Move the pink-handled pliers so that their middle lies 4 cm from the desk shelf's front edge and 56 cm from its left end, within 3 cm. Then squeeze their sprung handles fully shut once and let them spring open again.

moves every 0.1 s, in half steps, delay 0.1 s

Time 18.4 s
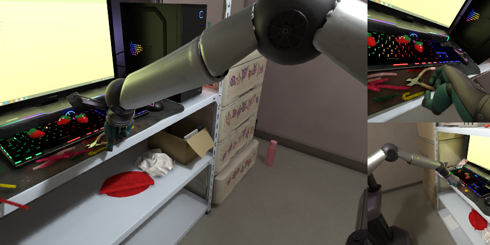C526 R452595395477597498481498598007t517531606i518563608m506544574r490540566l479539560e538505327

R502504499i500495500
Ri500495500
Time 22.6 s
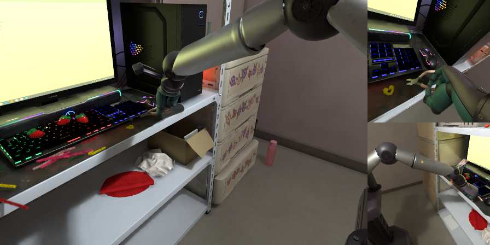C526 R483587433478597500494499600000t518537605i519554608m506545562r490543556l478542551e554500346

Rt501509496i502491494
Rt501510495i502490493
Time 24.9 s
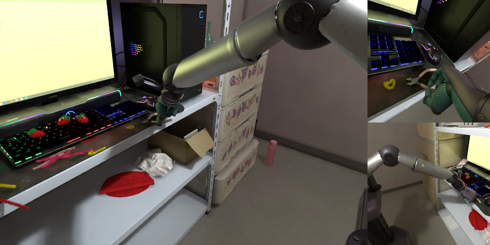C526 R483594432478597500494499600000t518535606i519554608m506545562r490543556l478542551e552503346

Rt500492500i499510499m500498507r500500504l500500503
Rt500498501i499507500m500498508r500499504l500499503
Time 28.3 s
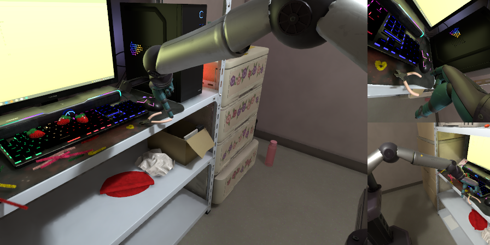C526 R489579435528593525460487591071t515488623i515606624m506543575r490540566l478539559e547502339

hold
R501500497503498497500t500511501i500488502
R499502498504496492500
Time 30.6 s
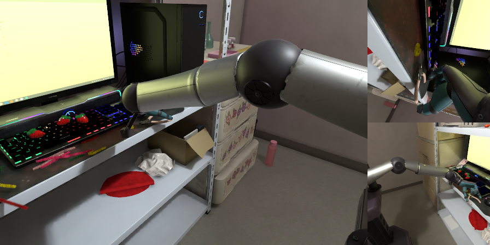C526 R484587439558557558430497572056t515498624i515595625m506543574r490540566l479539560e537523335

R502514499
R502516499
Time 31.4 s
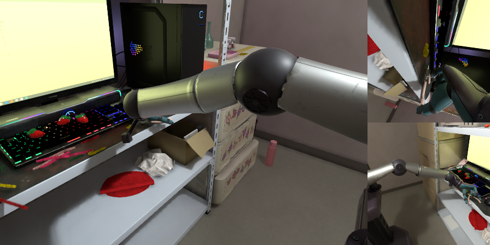C526 R484591439558557558431497572058t515497624i515596625m506543574r490540566l479539560e537526335

hold
hold
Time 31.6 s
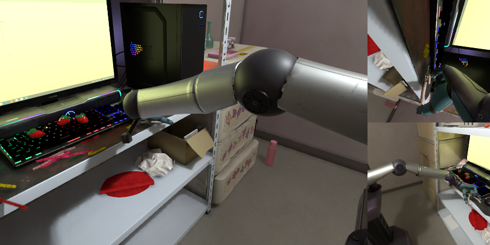C526 R484591439558557558431497572058t515497624i515596625m506543574r490540566l479539560e537526335

Rt500507500i500495500
hold
Rt500507500i500496500
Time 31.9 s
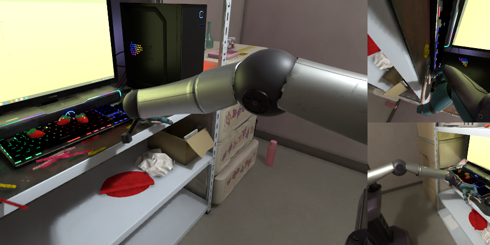C526 R484591439558557558431497572053t515500624i515594626m506543574r490540566l479539560e537526335

Rt500506500i500502500
Rt499506501i500495501r500500499
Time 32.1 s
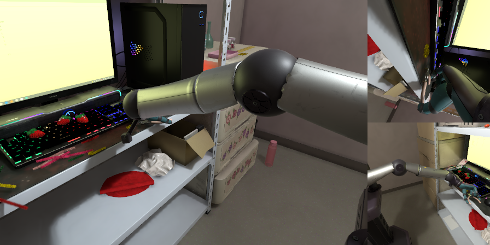C526 R484591439558557558431497572051t515503624i515593625m506543574r490540566l479539560e537526335

Rt500511501i501487501m500500497r500500497l500500497
Rt501515500i501481500l501500497
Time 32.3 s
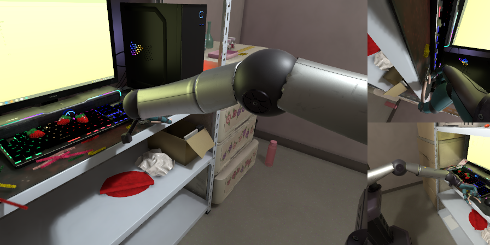C526 R484591439558557558430497572048t515506624i515593626m506543574r490540566l479539560e537526335

Rm500500497r500500497
Rt500513499i501487499m500500497r500500497l501501498
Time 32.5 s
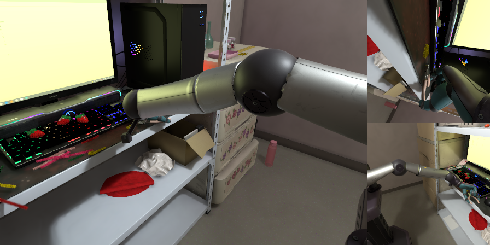C526 R484591439558557558430497572036t516513625i515583626m506544571r490540564l479539557e537526335

Rt500514498i501486498m500500497r500500497l500500498
Rt500514498i502485498m500500497r500500497l500500498
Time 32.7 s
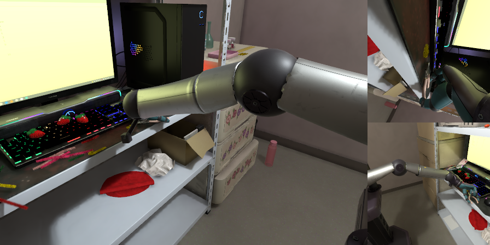C526 R484591439558557558431497572030t516517624i515580626m506544569r490540562l479540556e537526335

Rt500514498i501484498m500500497r500500497l500500498
Rt500513498i501485498m500500497l500501498
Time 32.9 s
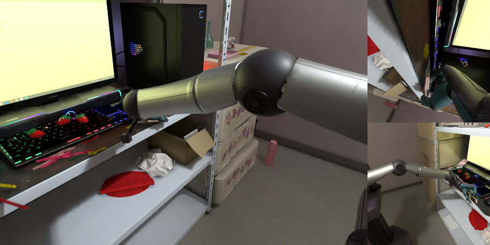C526 R484591439558557558431497572023t516522624i515576625m506544568r490540560l479540555e537526335

Rm500500497r500501497l500501498
Rt500514497i502484497m500500497l500501498
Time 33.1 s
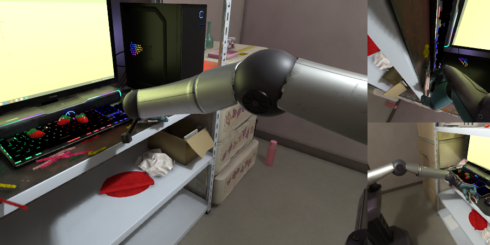C526 R484591439558557558431497572023t516522624i515575625m506544566r490540559l479540553e537526335

Rt500507499i501492499m500500499r500500499l500500499
Rt501500500i501500500m500500502r500499502l500499501
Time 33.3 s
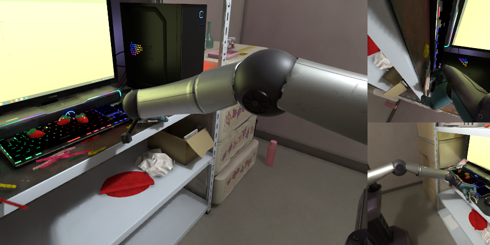C526 R484591439558557558431497572022t515522624i514575625m506544564r490541557l478541552e537526335

Rt500498500i500502500
Rt500496500i500504500r500500501
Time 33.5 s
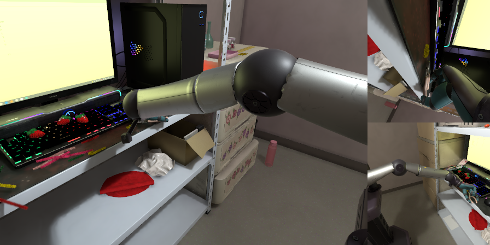C526 R484591439558557558431497572025t516520624i514577625m506544565r491540558l478540553e537526335

Rt500490500i501508500m500500502r500500502l500500502
Rt500478499i501520499m500500505l501500504
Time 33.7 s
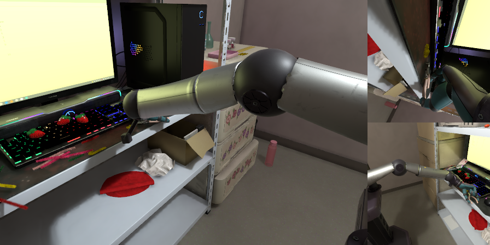C526 R484591439558557558431497572033t515515625i514582625m506544566r491540559l478540553e537526335

Rt500478499i502520499m500500506r499501504
Rt500483498i502515498m500500505r499501504l500499504
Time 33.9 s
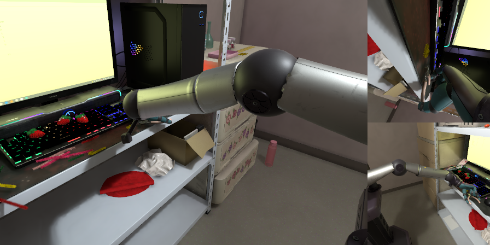C526 R484591439558557558430497572054t515500624i515595625m506543569r491540561l479540556e537526335

Rt500497500i500501500m500500503l500499502
Rt500505501i500497501m500500502r500500502l500500502
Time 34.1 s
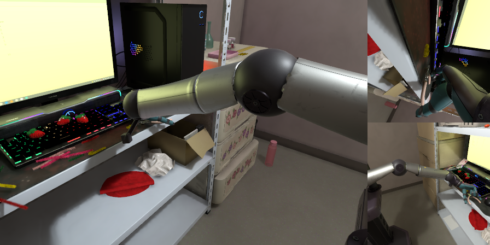C526 R484591439558557558431497572066t515491624i515602625m506543572r490540563l479539557e537526335

Ri500496501r500500502
Rt500504500i500497500
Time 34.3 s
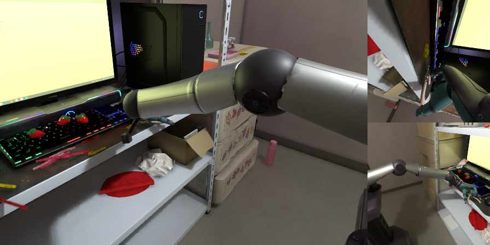C526 R484591439558557558430497572063t515494624i515600625m506543574r490540565l478539559e537526335

Rt500502500
Ri500499500
R504496499
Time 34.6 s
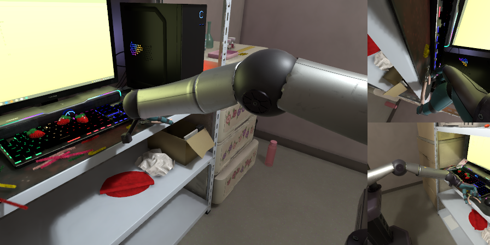C526 R484591439558557558431497572059t515497624i515597625m506543574r490540566l478539559e537526335

R504492499
R503484497
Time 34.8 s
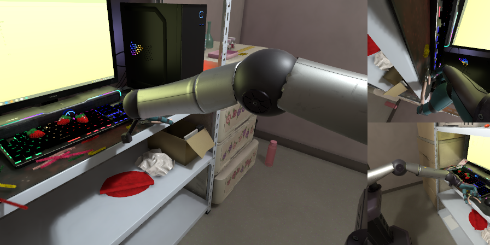C526 R484591439558557558431497572059t515497624i515597625m506543574r490540566l478539559e537526335

R502474495
R500460487
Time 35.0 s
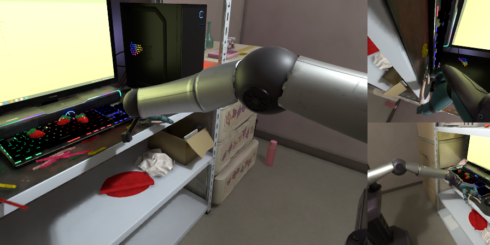C526 R484590439558557558430497572058t515497624i515597625m506543574r490540566l478539559e537526335

R498446477
R497434463
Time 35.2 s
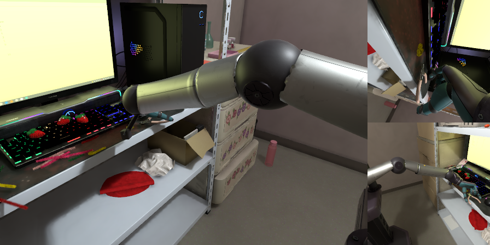C526 R484587438558557558430497572058t515497624i515597625m506543574r490540566l478539559e537523334

R497426450
R495424444e502428465
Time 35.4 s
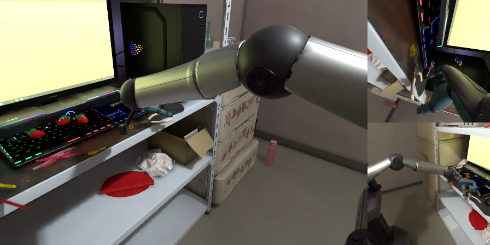C526 R484581435557557558430497572058t515497624i515597625m506543574r490540566l478539559e537518332

R495428444
R498440452
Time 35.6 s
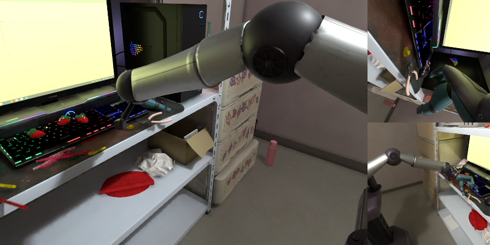C526 R483575430557557558430497572058t515497624i515597625m506543574r490540566l478539559e537511329

R498456465
R500472477
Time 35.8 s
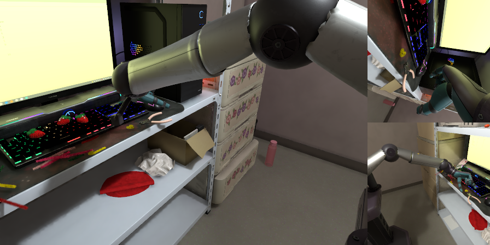C526 R483570426557557558430497572058t515497624i515597625m506543574r490540566l478539559e537506326

hold
hold
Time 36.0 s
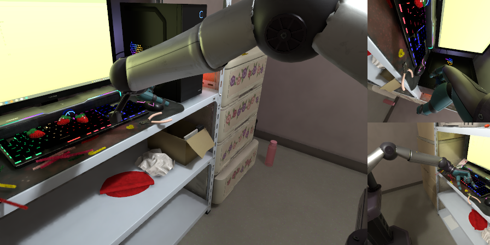C526 R482568425557557558430497572058t515497624i515597625m506543574r490540566l478539559e537503324

hold
hold
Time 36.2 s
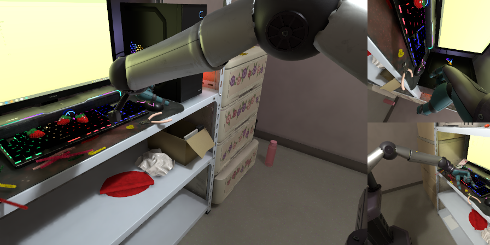C526 R482568425558557558430497572058t515497624i515597625m506543574r490540566l478539559e538503324

hold
hold
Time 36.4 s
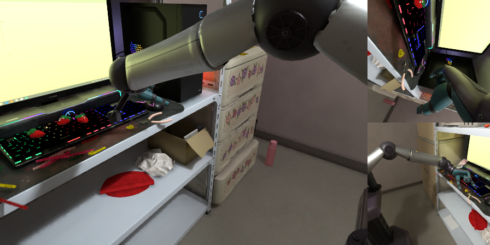C526 R482568425558557558430497572058t515497624i515597625m506543574r490540566l478539559e538503324

hold
hold
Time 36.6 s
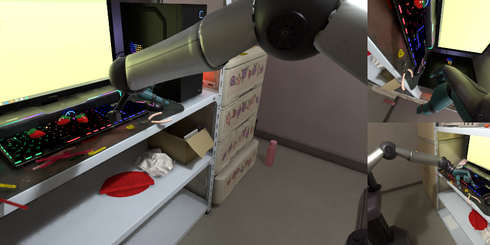C526 R482568425558557558430497572058t515497624i515597625m506543574r490540566l478539559e538503324

hold
hold
